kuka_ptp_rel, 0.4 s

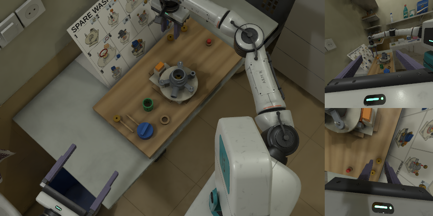R joints 100 45 -104 46 -80 90 -91, 579 -465 87, 0 1 -100, 100 1 0, 44. L joints 39 38 -4 109 -60 76 -42, 432 108 328, 7 -100 -7, -99 -6 -9, 128. Torso joints 343. Camera 90 216 1493, 22 -28 -93, -81 -58 -2

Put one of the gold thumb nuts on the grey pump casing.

R: PTP_REL {A1 -1.30, A2 0.15, A3 0.05, A4 0.16, A5 -0.07, A6 -1.26, A7 0.01}
L: PTP_REL {A1 0.06, A2 -0.04, A3 -0.07, A4 -0.10, A5 -0.04, A6 0.02, A7 -0.02}
